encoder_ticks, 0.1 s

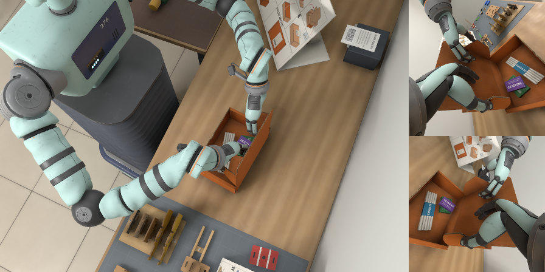R joints 57 39 -45 98 84 -77 6, 524 -60 192, 18 -6 -98, 34 94 0, 58, tips 14 3 104, 17 73 106, 3 74 106. L joints 49 32 -32 99 83 -89 3, 524 76 191, 18 7 -98, -34 94 0, 58, tips 13 -3 104, 18 -73 105, 3 -74 106. Torso joints 263. Base. Camera 689 -303 1212, -25 24 -94, 85 52 -9
2692,2490,1539,3165,3008,1171,2113,58,14,3,104,17,73,106,3,74,106,2602,2417,1688,3174,2992,1034,2081,58,13,-3,104,18,-73,105,3,-74,106,263,0,0,2048

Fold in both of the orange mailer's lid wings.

2687,2474,1548,3161,3000,1159,2115,55,17,8,105,17,74,106,2,76,105,2605,2409,1683,3171,2985,1035,2086,55,17,-7,104,18,-73,105,2,-75,106,264,0,0,2048
